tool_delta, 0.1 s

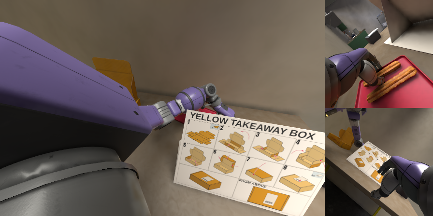R 279 395 -230, -1 79 62, -2 -62 79, 62, tips 15 8 124, 21 85 125, 4 86 125, -12 86 122. L 339 489 367, 18 98 -11, -83 21 52, 29, tips 15 -25 124, 21 -69 125, 4 -69 126, -13 -69 122. Base. Head 59 44. Camera 1292, 0 69 72, 100 0 0

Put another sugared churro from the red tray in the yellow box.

R500500500500500500501t500500500i500500500m499500500 L500500502500500500501t500501501i500500500m500501500r500500500 B500500500 E500500
